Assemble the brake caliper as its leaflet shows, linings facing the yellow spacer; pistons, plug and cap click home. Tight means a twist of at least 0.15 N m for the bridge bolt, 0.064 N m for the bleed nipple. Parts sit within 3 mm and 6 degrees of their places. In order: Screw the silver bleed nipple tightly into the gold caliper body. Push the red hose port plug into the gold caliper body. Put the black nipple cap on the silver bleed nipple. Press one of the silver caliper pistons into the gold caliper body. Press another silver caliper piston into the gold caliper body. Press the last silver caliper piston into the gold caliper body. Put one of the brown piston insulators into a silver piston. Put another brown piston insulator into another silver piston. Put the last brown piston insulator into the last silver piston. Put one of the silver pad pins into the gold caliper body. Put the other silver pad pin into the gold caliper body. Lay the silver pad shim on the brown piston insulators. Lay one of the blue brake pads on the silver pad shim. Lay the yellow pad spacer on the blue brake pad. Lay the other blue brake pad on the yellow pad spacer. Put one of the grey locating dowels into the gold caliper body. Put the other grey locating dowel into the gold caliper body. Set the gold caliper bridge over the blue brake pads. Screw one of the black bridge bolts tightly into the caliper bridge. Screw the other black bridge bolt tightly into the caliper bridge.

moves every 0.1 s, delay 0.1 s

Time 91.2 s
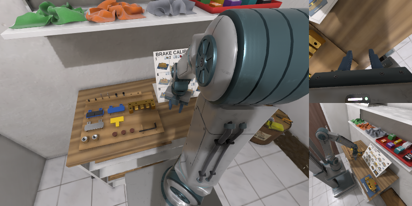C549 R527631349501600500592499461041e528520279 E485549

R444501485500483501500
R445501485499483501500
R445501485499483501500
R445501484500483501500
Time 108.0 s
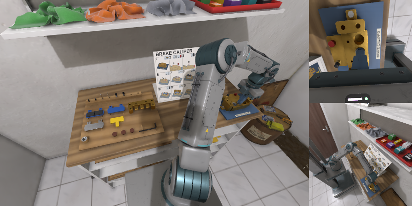C549 R627639369500600500526500404000e550552338 E485549

hold
hold
hold
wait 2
R500504501
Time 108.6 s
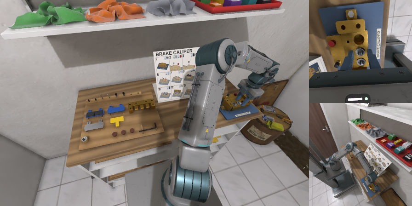C549 R627639369500600500527500404034e550552338 E485549

R500508501500500500466
R500507500
R500503500
hold
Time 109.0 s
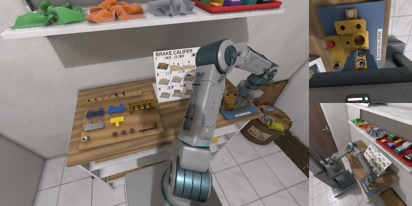C549 R627641370500600500527500404024e550552339 E485549

hold
hold
R500500500
R500498500
R500497500
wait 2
R500499500
R500500500500500500510
hold
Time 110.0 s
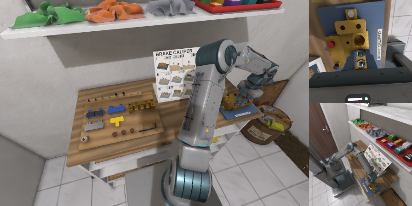C549 R627641369500600500527500404024e550552338 E485549

hold
hold
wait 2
R499497500
R498493500
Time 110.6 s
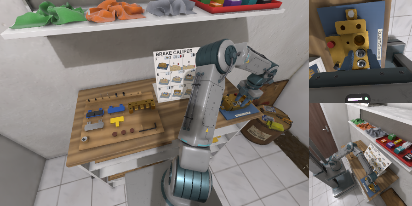C549 R627641369500600500527500404034e550552338 E485549

R490485499
R478480497500499500507
R461482494500493500500
R449488491500487500500e462473477
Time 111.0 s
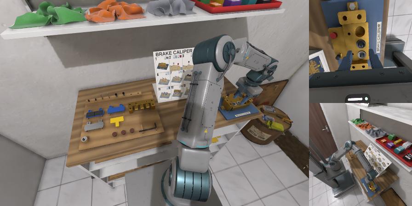C549 R620634369500600500528500404041e546548336 E485549

R443493489500484500500
R441495489499483500500
R442496489499482500500
R442497489500481500500
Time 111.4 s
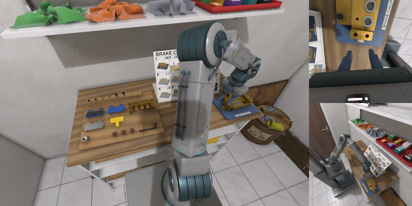C549 R597632364501600500549499413041e531537324 E485549

R442498488500482500500
R442499488500482501500
R442499488499482501500e488483460
R442499488499482500500e493485459
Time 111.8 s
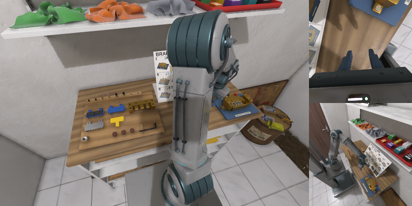C549 R573631360500600500571500429041e523527307 E485549

R441500487500482500500e500487459
R442500487500482501500
R443500486500482501500
R443500486499482500500
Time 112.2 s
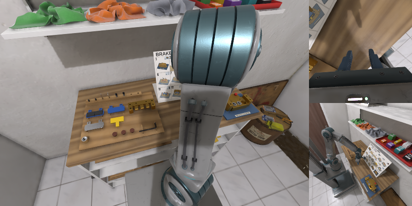C549 R549631355500600500586500450041e522522290 E485549

R442500485500482500500
R442500486500482501500
R443500485500482501500
R443500485499482500500
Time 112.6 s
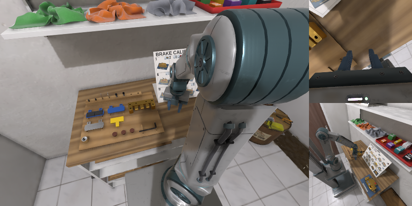C549 R525631349501600500597500474041e528520279 E485549

R442501484499482500500
R442501484500482501500
R443501484500482501500
R443501484500482501500
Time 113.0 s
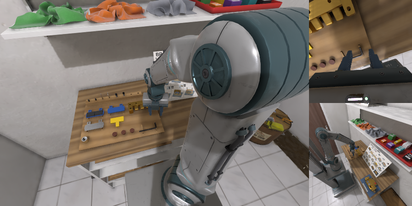C549 R501632342501600500600499500041e527519277 E485549

R443502484499482501500
R443502483499482501500
R443502483500482500500
R443502482500482500500
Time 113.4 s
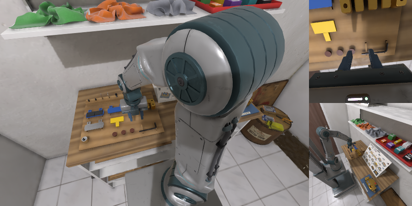C549 R478632336501600500597499525041e519520279 E485549

R444503482500482501500e469506500
R444503482499482501500
R444503482500482501500
R444504482500482501500
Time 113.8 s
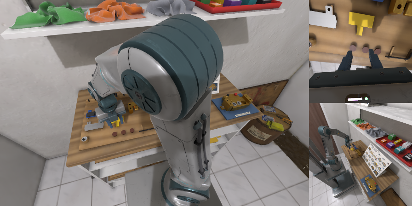C549 R454633328501600500587499550041e506522279 E485549

R444506481500482501500
R445507481500484500500
R448509482500490500500
R454510484
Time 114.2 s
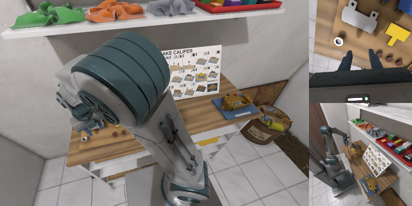C549 R431636321501600500573499569041e493527279 E485549

R466511488
R478510492
R490506496e490506497
R497502499
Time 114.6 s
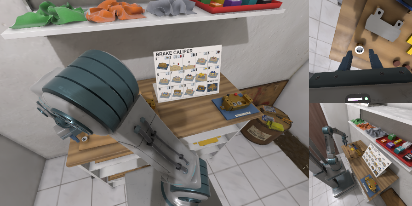C549 R418640316501600500572499570041e482532279 E485549

hold
R500500501
R500501501
R500506501
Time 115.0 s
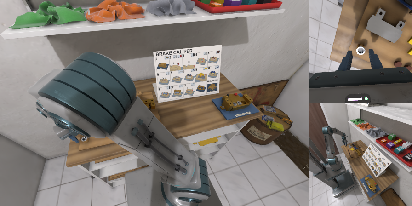C549 R418640316501600500572499570041e481533278 E485549

R501511501
R501511501
R501508501
R501504500
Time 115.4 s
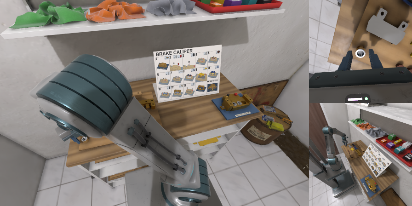C549 R418644317501600500572499570041e479534279 E485549

hold
hold
R500500500500500501460
hold
hold
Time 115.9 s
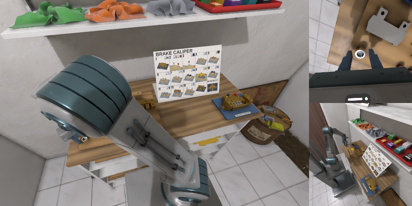C549 R418645317500600500572500570041e479534279 E485549

hold
hold
hold
hold
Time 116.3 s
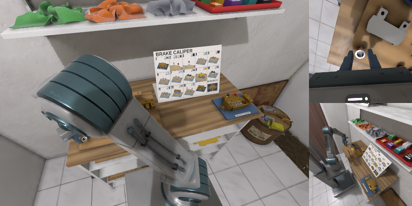C549 R418645317500600500572500570024e479534279 E485549

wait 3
R500498500
R502497501
R510492503
R520489507500501500500
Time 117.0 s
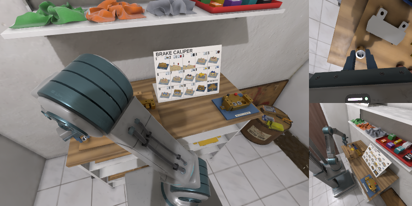C549 R419644317500600500572500570024e479534279 E485549

R535487512500506500500
R547488517500511499500
R554489519500515499500
R555491519500517500500
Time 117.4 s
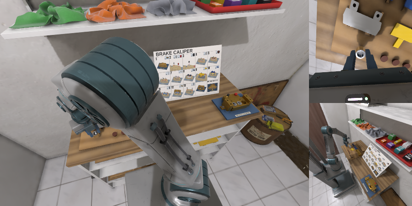C549 R434639322500600500579500562024e489529280 E485549

R555493518500517500500
R556493518500517499500
R556494518500517499500
R556494518500518499500
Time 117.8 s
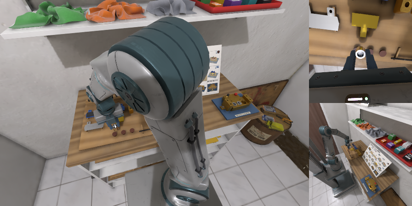C549 R457636330500600500591500541024e503523280 E485549

R556495518500518500500
R556495517500517500500
R556495517500517500500
R556495517500517499500
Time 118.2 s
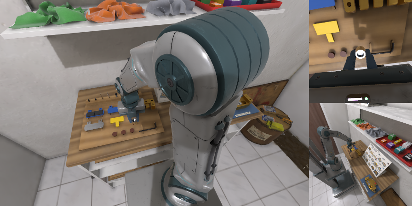C549 R480634337499600500599501516024e516520279 E485549

R556496517500517499500
R556496516500517499500
R557496516500517499500
R557496516500517499500
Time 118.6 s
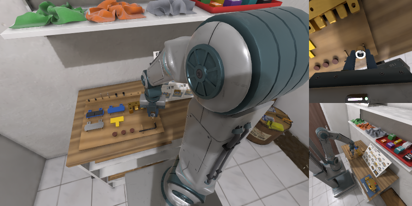C549 R504633343500600500600500492024e526520278 E485549

R556496516500517500500
R556495516500517500500
R557496516500518499500
R557496515500518499500e489502515
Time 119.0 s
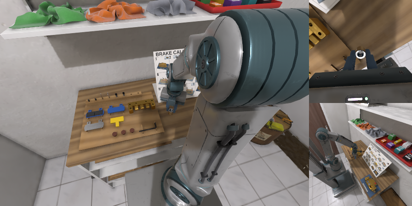C549 R527631349499600500595501468024e529520279 E485549

R557497515500517499500
R557496515500516499500
R558497514500517499500
R557497514500517499500
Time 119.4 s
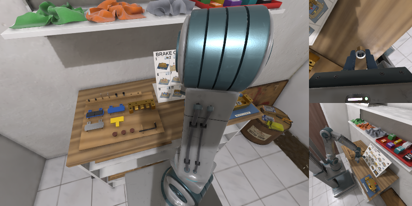C549 R551630355500600499584500445024e523521287 E485549

R557497513500517500500
R557497513500517500500
R558498513501518499500
R557498513501517499500
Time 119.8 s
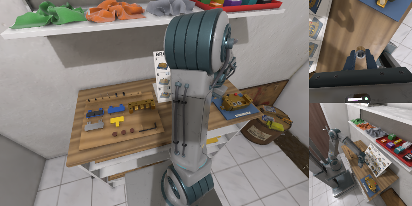C549 R574628360500600499568500426024e521526304 E485549

R557498512500517499500
R558499511500517500500e521523541
R558500511500517500500
R558500511500517500500
